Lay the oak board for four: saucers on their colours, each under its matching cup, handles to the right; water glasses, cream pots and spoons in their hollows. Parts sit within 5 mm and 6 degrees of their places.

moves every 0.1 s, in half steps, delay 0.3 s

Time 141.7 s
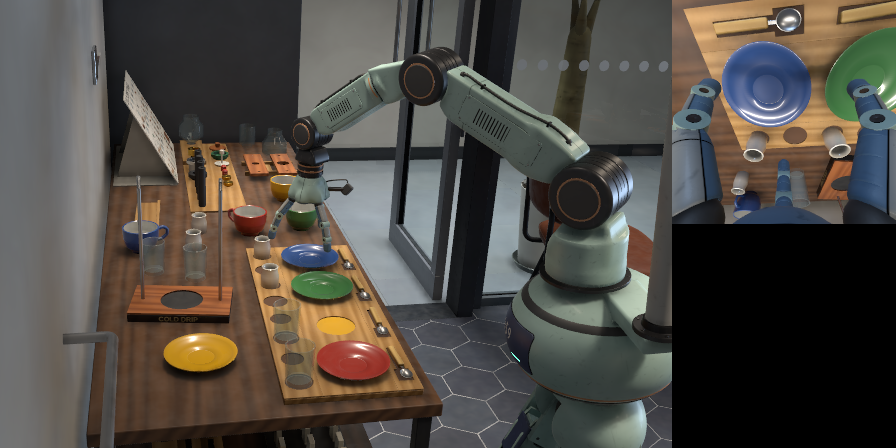C521 R490679689499600501461500408142t500418647i571541646m429541646e551572644

R476492398
R479494398498502499500
R477494397
R475496400500502500500
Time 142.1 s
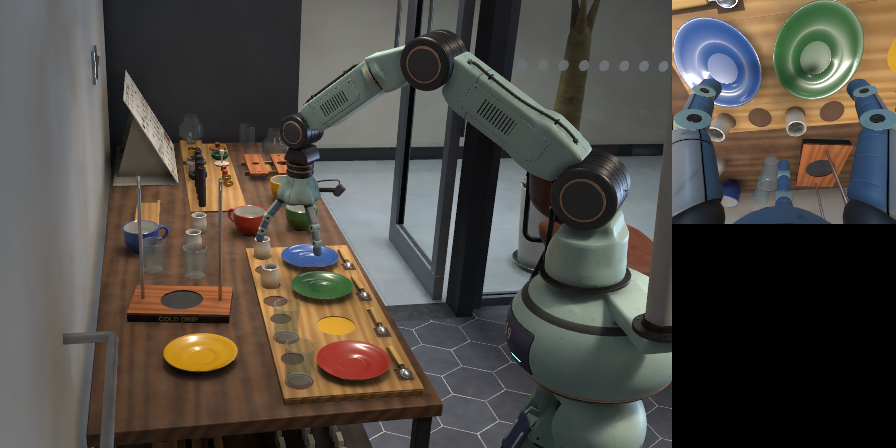C521 R485675668499600500460500408142t500418647i571541646m429541646e549565633

R472496400
R469496400498502499500
R466494404
R461494407499502502500
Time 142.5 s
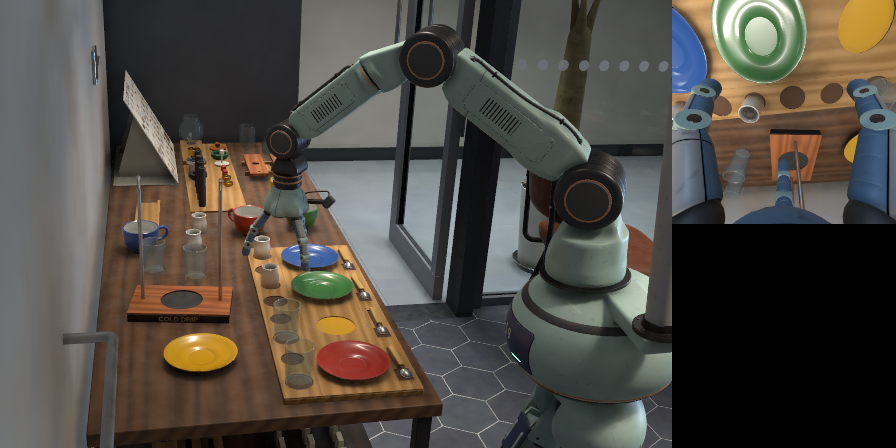C521 R480674645499600501459500409142t500418647i571541646m429541646e547562621

R454494406499502502500
R451496406
R447496411500502500500
R442496414
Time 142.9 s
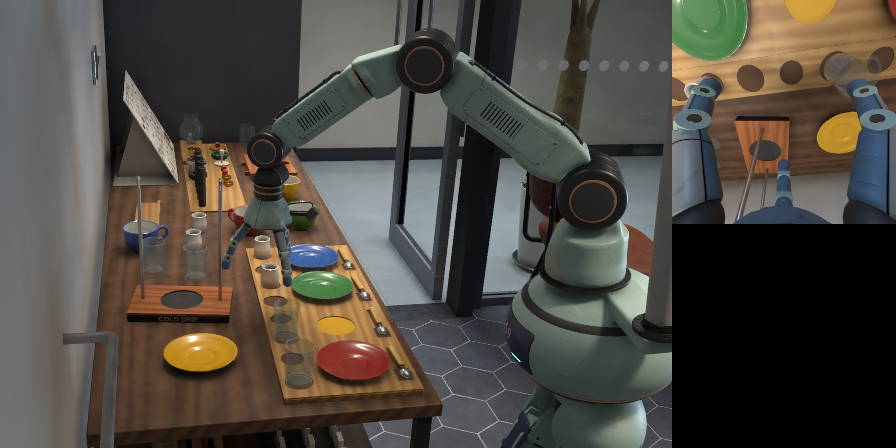C521 R471673623500600500457500410142t500418647i571541646m429541646e543564610

R441500418
R441514421499502502500
R442532423
R450556435
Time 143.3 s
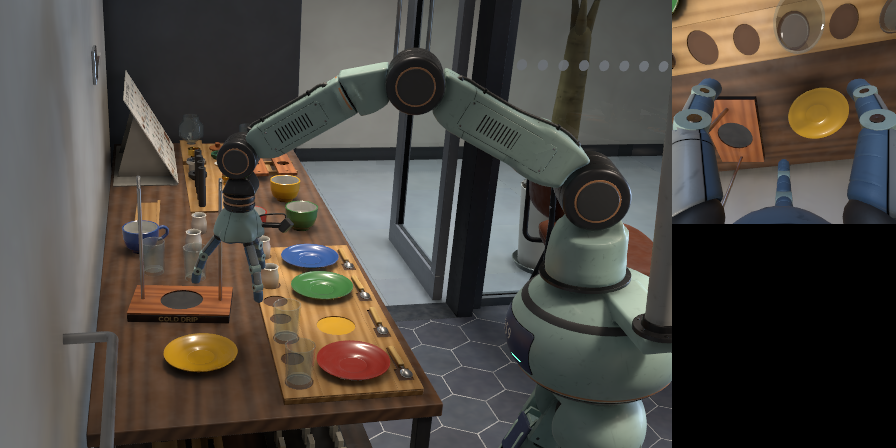C521 R458672604500600501456501410142t500418647i571541646m429541646e537573601

R463578451500502500500
R476584469
R488574487
R495552496
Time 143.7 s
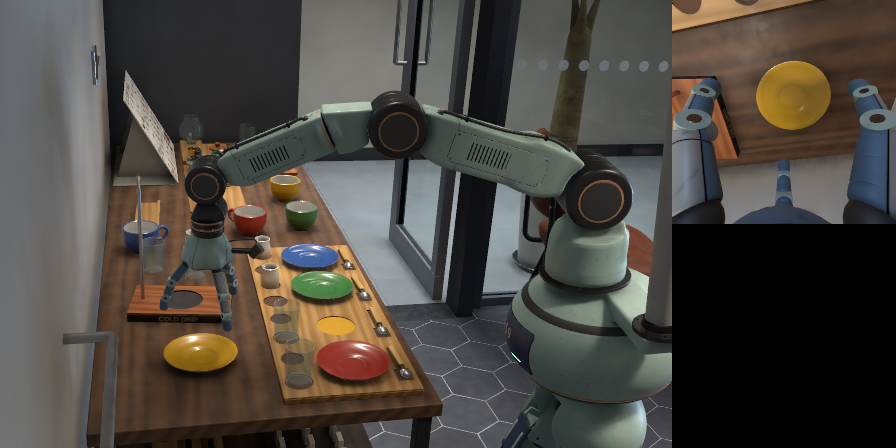C521 R448684590501600501455501411142t500418647i571541646m429541646e530594594

R498524499499500502500
hold
hold
hold
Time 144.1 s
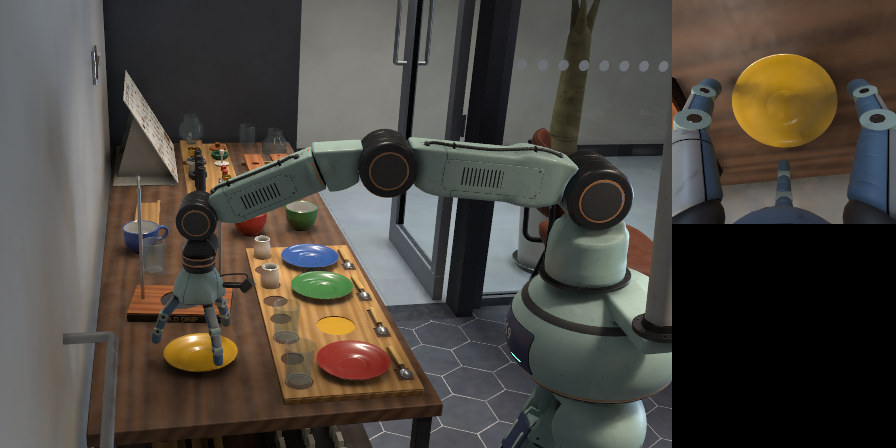C521 R446695588500600500454500411142t500418647i571541646m429541646e528605593

R498512499
R500524497
R500530497
R498526499t500506500i494496500m506497500
